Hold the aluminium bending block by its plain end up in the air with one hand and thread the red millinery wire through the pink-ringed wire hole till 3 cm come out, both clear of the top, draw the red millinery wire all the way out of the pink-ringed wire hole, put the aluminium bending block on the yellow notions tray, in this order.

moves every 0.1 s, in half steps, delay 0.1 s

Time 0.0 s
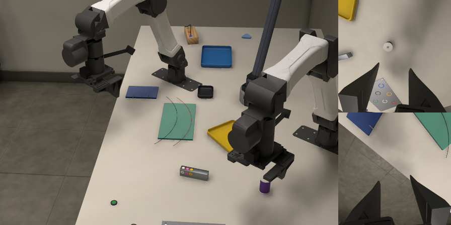C534 R449707585503600502575499434075 L560707488500600501576501435075

hold
R510500498500498500500 L494502501500504500500
R525500492500492503460 L486504504500510503473
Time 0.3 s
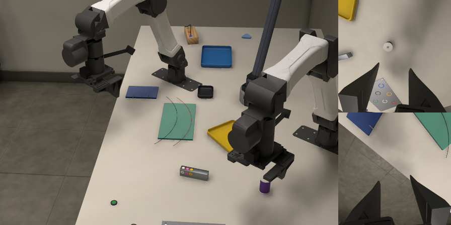C534 R449707585503600502575499434075 L560707488500600501575501434075

R550502484500484503460 L475506508502518504500
R578502471497476503460 L463508511501528506500
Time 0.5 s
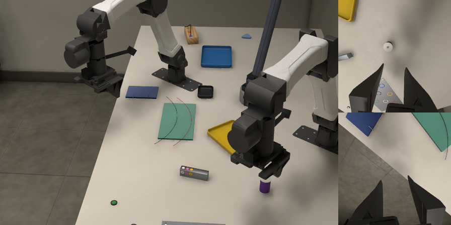C534 R450707585503600503576499436064 L559707488500600501574501433053

R596502465497470503471 L454510514499534507500
R606502469496468505500 L450510516498538509500
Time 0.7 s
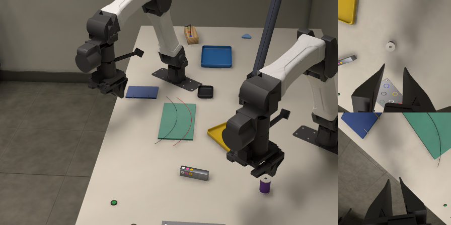C534 R457708582503600503581499442024 L557708489499600502569502428048

R612502478496466505500 L448508516498540509500
R618502486497464503500 L446508518498542509500
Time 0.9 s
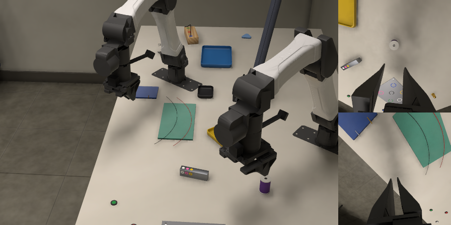C534 R469709578502600502588499453014 L552708491496600501558503419048

R619506497497462503500 L447508521498542509500
R616510507497464503500 L448508522500542510500
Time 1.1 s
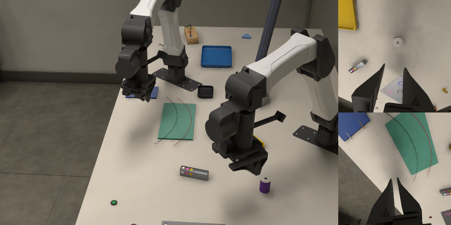C534 R481710577501600502594499465014 L548709493494600501547504412048

R614514519497464503500 L448508522500542510500
R613518526496462505500 L446508525500542510500
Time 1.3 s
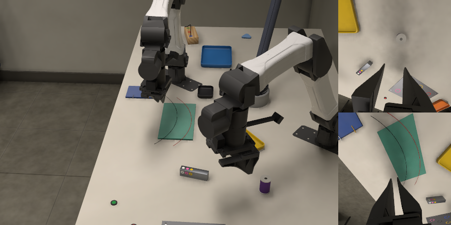C534 R492711578501600502597499477014 L544709495492600502535505406048

R604524534497462503500 L446510528498542509500
R590530538497466503500 L445512529497540510500
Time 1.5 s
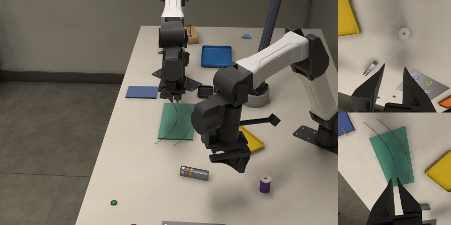C534 R502713580500600501599500490014 L540709498490599503522505403048

R564536532499474502500 L446512531497540510500
R538540523500486503500 L445514535498542509500
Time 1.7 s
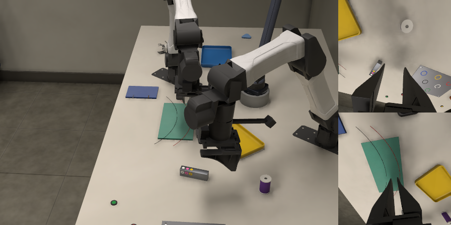C534 R510716584500600501600500501014 L535710500487599502510504401048

R515532513 L451520540499542507500
R505518507500498503500 L453524541501542506500
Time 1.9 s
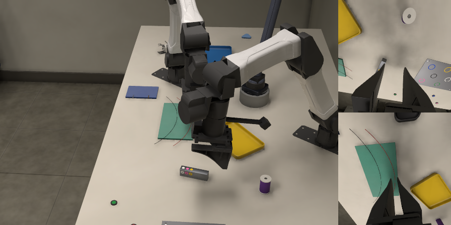C534 R513720585500600501600500505014 L531711504485599503497503400048

R500508503 L456530541501540506500
L460534542502538504500
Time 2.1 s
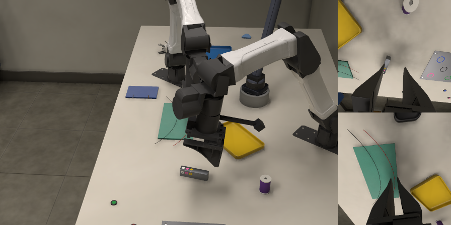C534 R514721586500600501600500505014 L527712507483598504484502401048

L469538534502530504500
L479542522502520501500
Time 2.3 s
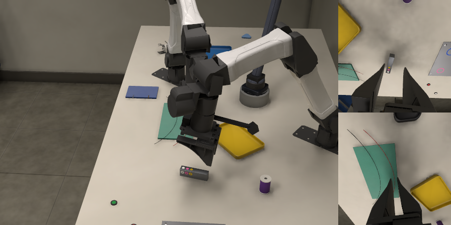C534 R514721586500600501600500505014 L523714510481598506473501404048

L490538512
hold
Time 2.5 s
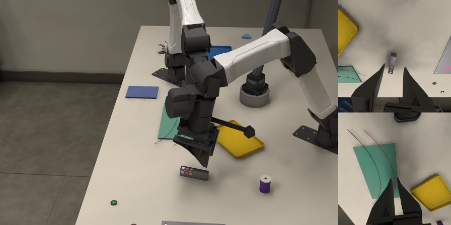C534 R514721586500600501600500505014 L522717511481598507469500405048

L498516509
hold
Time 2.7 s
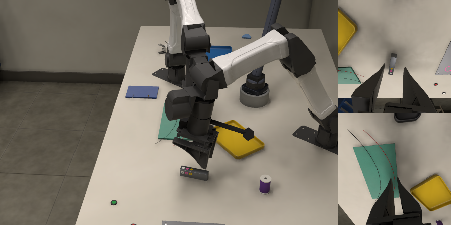C534 R514721586500600501600500505014 L521717512481598507469500405048

L499514507501504498490
R496514502503500500500 L496516507503500503500
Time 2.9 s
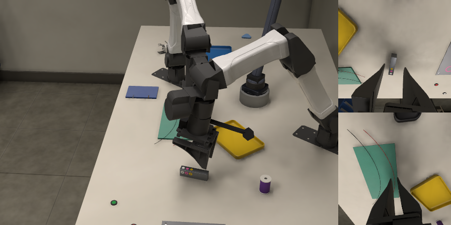C534 R514721586500600501600500505014 L521718512481598507469500405048

R493528502505498497500 L494520511502496507500
R493544505507496495500 L491532514502494510500
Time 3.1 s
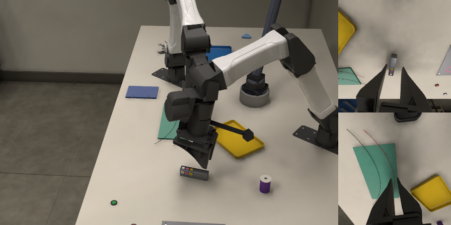C534 R514722586500600501600500505014 L521719512480598507469501405038

R493554505507496495500 L491544514501494511500
R495550503505498497500 L491544511502496510500
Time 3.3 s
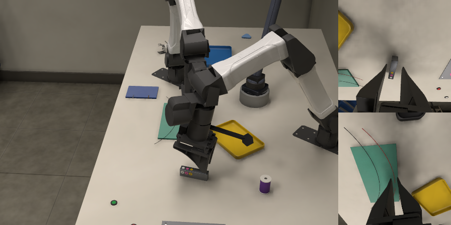C534 R513726586501600503600498506014 L521724513479597507471501404038

R496540502 L494538511502498507500
R497530503 L494526508502500504500
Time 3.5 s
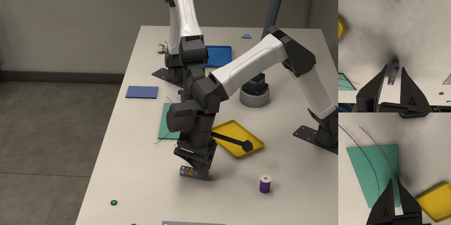C534 R513730586502600504600498507014 L521729513477597508472501404038

R499526504 L498522506
R499522504 L499518507
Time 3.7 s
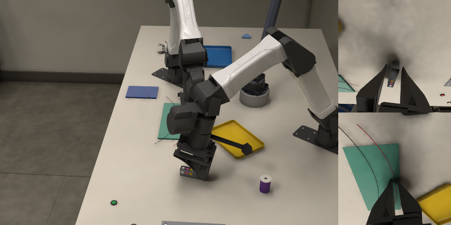C534 R512731586502600504600498507014 L520731513476597507472500404038

hold
hold
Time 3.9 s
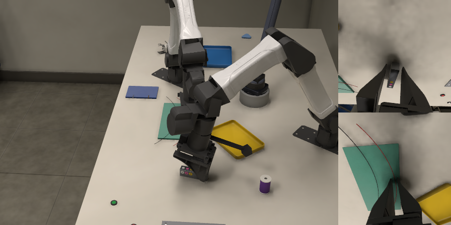C534 R512731586502600504600498507014 L520731513475597507472500404038

hold
R499522504503500500486 L501510508503500500462
hold
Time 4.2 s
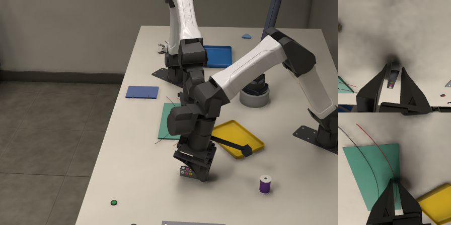C534 R512731586502600504600498507014 L520732513475597507472500404038

hold
hold
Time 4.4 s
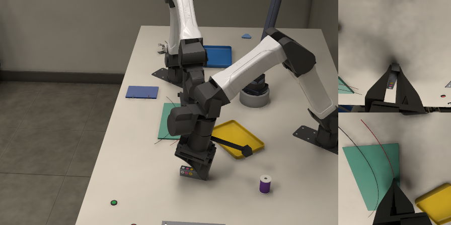C534 R512731586502600504600498507000 L520732513475597507472500404018

R499516504 L499502507
R496494499500500500500 L496482502502500501500
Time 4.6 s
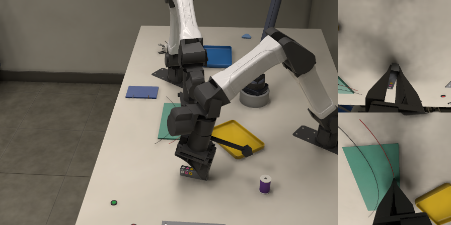C534 R512731586502600504600498507000 L520732513475597507472500404018

R488470495499500502500 L494458498500498503500
R475450495496500502500 L491434498501498506500
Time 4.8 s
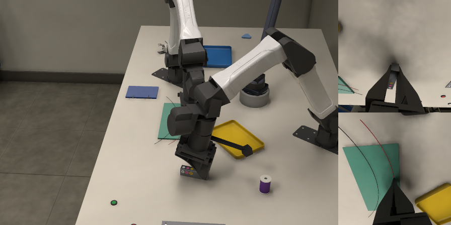C534 R512731586502600505600498507000 L521731513476597507473500404018

R460440492 L488416498
R447446492 L488402498
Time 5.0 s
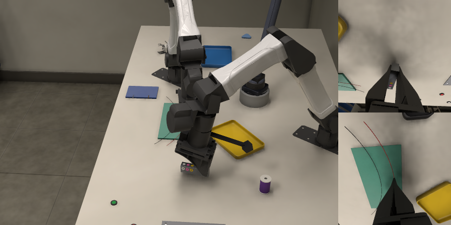C534 R510727586501600506600498507000 L521727513477597508473501404018

R443458494 L490402497498500509500
R450470498 L491424498499500507500
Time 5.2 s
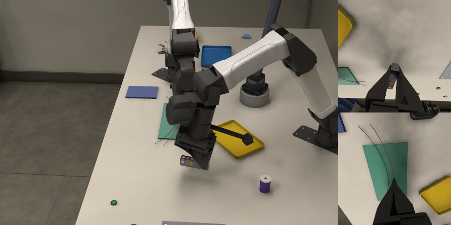C534 R505723586502600503600498506000 L521720513477597508473501404018

R462476499499498502500 L494450501500500503500
R477472499
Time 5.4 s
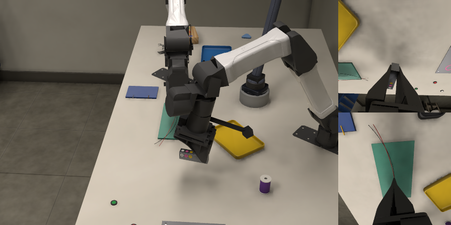C534 R501721586502600504600498506000 L520715513477597508473501404018

R487464497 L494478498
R493452496
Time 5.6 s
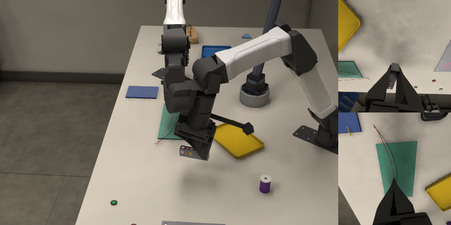C534 R499719586502600504600498507000 L520713513477597507473501404018

R495446496
R497452497
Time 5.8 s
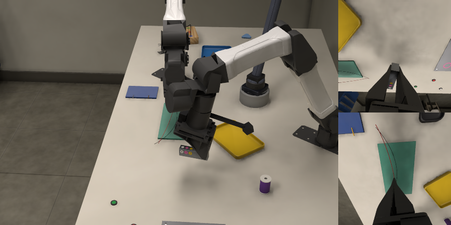C534 R499717586502600504600498507000 L520713513477597507473501404018

R496462499
R496476499
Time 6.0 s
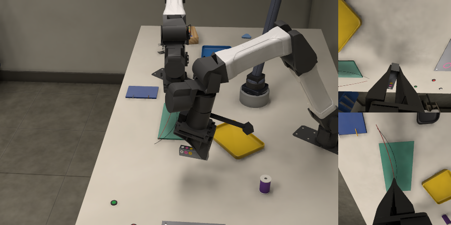C534 R499712586502600504600498507000 L520713513477597507473501404018

hold
hold
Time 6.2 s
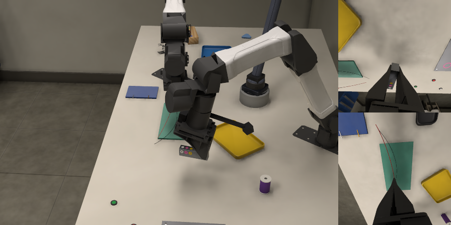C534 R499711586502600504600498507000 L520713513476597507473501404018

hold
hold
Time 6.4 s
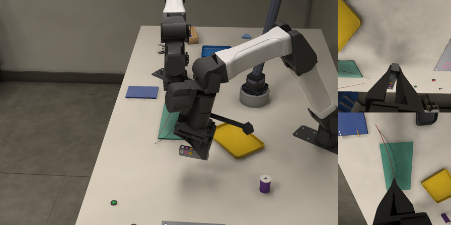C534 R499711586502600504600498507000 L520713513476597507473501404018

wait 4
R507490504 L498492519506502505500
R517488511496498505500 L497492541511504506500
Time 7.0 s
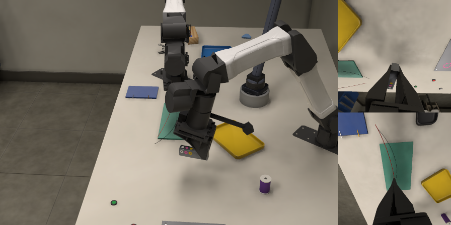C534 R499711586502600504600498507000 L520713513476597508472501404018

R527480517493496505500 L500488572521506509500
R538474526491494505500 L498478602528510513500
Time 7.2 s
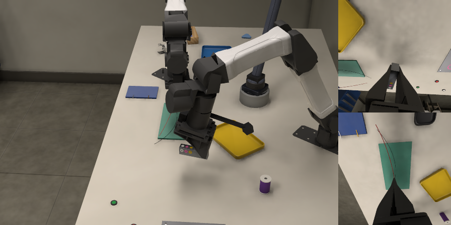C534 R501710587501600502600499508000 L520714517476596512471505404018

R550466534486492507500 L500468622534512515500
R559460541484490507500 L504460628537512515500
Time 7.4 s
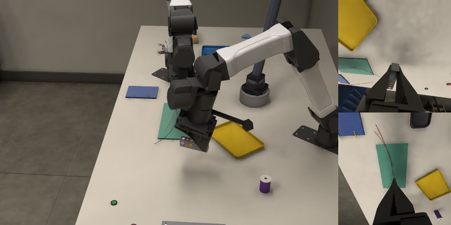C534 R505707588500600498599500510000 L520713526474594522468513406018

R563456549479490506500 L511460618538512513500
R564456558476490504500 L516464606535510511500
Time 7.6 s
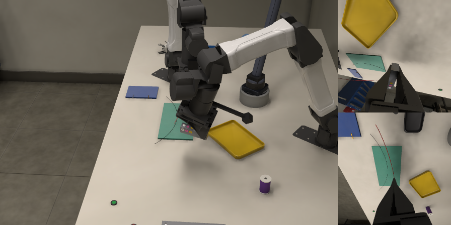C534 R511703592498600492599503514000 L521711538473590534464523410018

R557460563476490501500 L515470585528508510500
R547470559477490499500 L510476560519506508500
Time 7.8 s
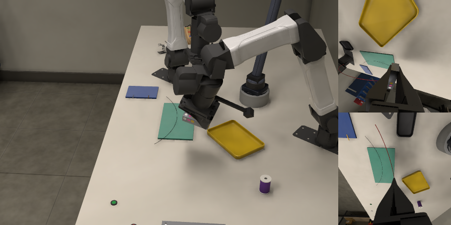C534 R518699597499599483598504518000 L523708547472585544461532414018

R528482541480492499500 L505480535
R511494522486494499500 L500484518506502505500
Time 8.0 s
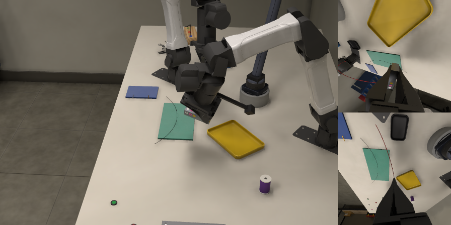C534 R522696601501597475598504521000 L524707551472583549459536416018

R500506500
R493512489500500500500
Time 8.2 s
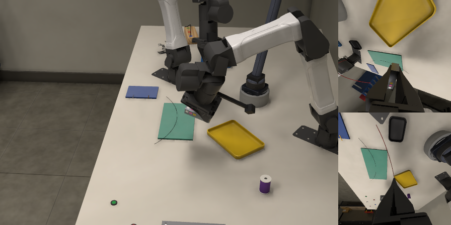C534 R523696603503596472597504523000 L524707551472583549459536416018

R492512488
hold
